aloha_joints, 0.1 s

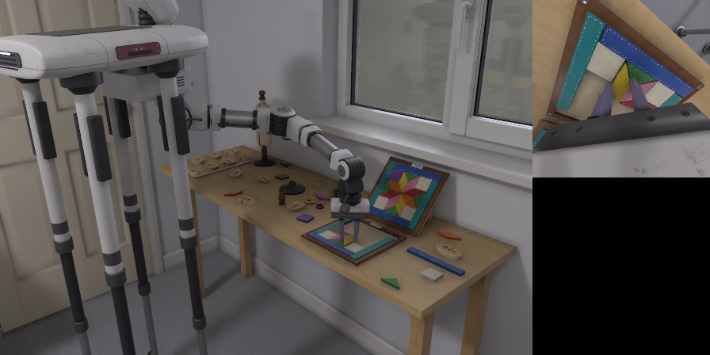R joints 40 85 100 72 92 80 33, 389 -595 29, 0 1 -100, -57 82 1, 30. Torso joints 616. Base. Camera -738 -1277 741, 69 62 -36, 66 -75 -4
[0.698, 1.486, 1.740, 1.257, 1.598, 1.392, 0.574, 0.28, 0.616, 0.000, 0.000, 0.000]

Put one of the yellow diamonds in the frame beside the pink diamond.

[0.698, 1.485, 1.740, 1.256, 1.599, 1.390, 0.575, 0.41, 0.616, 0.000, 0.000, 0.000]
